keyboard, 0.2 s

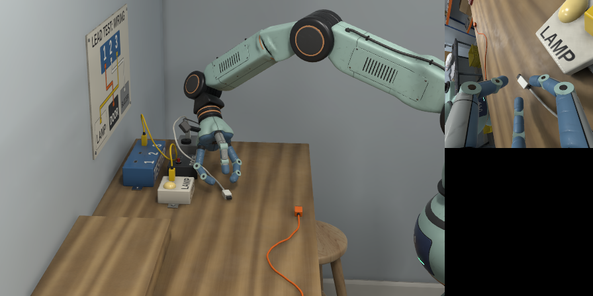R 4 661 1612, 20 64 -74, -17 77 62, 43, tips 0 -29 146, 25 14 147, -26 15 146. Base. Camera 1557, 0 34 94, 100 0 0

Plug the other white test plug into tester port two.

> d4 f9 s8 k2 l1 x7 thumb 0 3 0 index -3 -1 0 middle 3 -1 0
